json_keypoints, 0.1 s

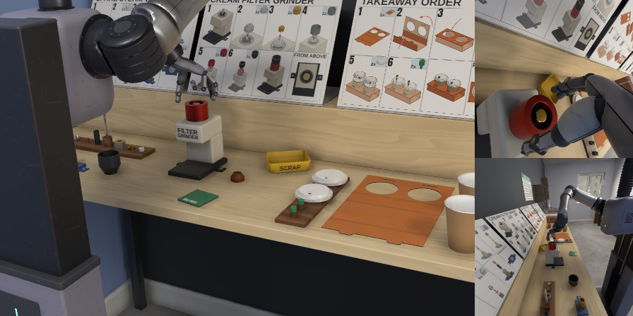R 475 -16 194, 1 1 -100, 63 -78 0, 76, tips 12 -5 104, 20 84 105, 5 84 106, -8 34 55. Base. Camera -827 -889 603, 81 47 -35, 49 -87 -5
{"arm": {"points": [474.2, -17.2, 313.8, 444.6, 21.2, 193.9, 505.3, -53.6, 193.7], "thumb": [12.4, -5.3, 104.5], "index": [19.9, 83.6, 105.5], "middle": [5.3, 83.8, 105.5], "ring": [-8.1, 34.0, 55.0]}, "base": [0.0, 0.0, 0.000]}

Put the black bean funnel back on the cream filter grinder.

{"arm": {"points": [446.8, -3.1, 338.0, 419.8, 44.8, 220.9, 488.4, -23.2, 217.1], "thumb": [12.7, -5.6, 104.9], "middle": [5.3, 83.7, 105.6], "ring": [-8.1, 34.0, 55.1]}, "base": [0.0, 0.1, 0.000]}
